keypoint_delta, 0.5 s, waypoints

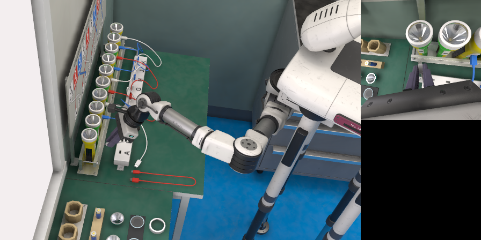R -82 1371 1076, -53 84 -13, -24 0 97, 11. Base. Camera 2285, 9 75 66, 99 -12 0

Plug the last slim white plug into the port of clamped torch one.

R491508472479494554497494533
